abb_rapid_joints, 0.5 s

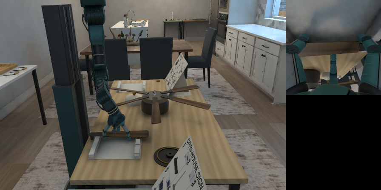R joints 76 -10 97 29 -79 137, 186 -185 41, -6 34 -94, -85 47 23, 100, tips 0 -79 152, 66 38 152, -17 10 154. Torso joints 781. Base. Camera 398 -1327 723, -5 93 -37, 100 4 -3
MoveAbsJ [75.5,-9.6,97.3,29.0,-78.6,137.0], vmax, fine, tool0;
g_MoveTo 100.3;
Set_thumb [0.0,-79.4,152.2];
Set_index [66.4,38.3,152.1];
Set_middle [-16.6,9.6,154.4];
Set_torso [781.3];
Set_base [0.0,0.0,0.0];

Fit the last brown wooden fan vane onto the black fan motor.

g_MoveTo 91.0;
Set_thumb [0.0,-87.8,151.1];
Set_index [64.8,37.6,154.5];
Set_middle [-2.6,1.6,149.4];
Set_base [-0.1,0.0,0.0];
